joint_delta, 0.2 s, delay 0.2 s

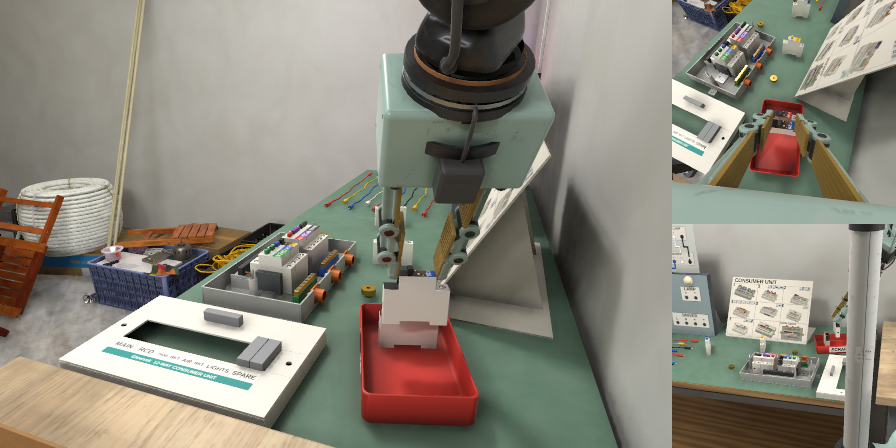R joints -12 55 80 42 57 57, 871 380 1007, -17 54 -83, 95 31 0, 44. Torso joints 223. Base. Camera 937 -92 1202, -32 89 -31, 94 34 0

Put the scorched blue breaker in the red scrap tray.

R500534502518472470490 B500500500
